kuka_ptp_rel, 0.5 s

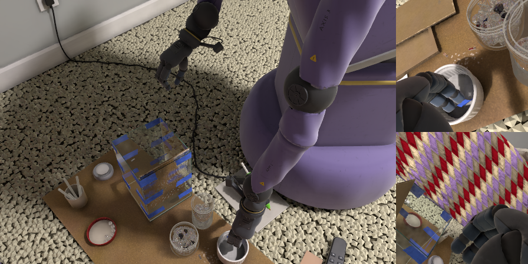R joints 55 15 -85 87 -14 -45 64, 518 46 341, 16 11 -98, 79 58 20, 22, tips 16 21 105, 26 59 106, 7 59 106. L joints 33 15 -48 16 18 -14 92, 321 356 73, -23 -38 -90, -42 -79 44, 83, tips 17 11 104, 26 -92 107, 7 -92 107. Torso joints 16. Camera 457 747 942, -1 -65 -76, -100 2 0

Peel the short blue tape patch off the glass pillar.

L: PTP_REL {A1 -1.34, A2 1.01, A3 -1.41, A4 4.44, A5 -4.52, A6 -2.54, A7 0.02}
